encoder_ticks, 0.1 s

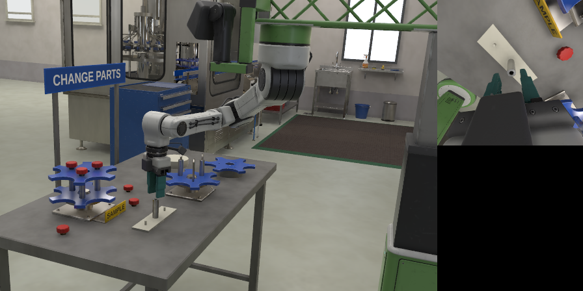R joints 59 67 -110 132 61 -91 17, 704 29 100, 0 0 -100, 86 -51 0, 40. Torso joints 538. Base. Camera 60 1253 604, 33 -91 -24, -94 -35 5
2717,2816,798,3550,2737,1011,2246,40,538,0,0,2048

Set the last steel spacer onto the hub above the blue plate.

2718,2811,789,3543,2728,1016,2241,40,538,0,0,2048
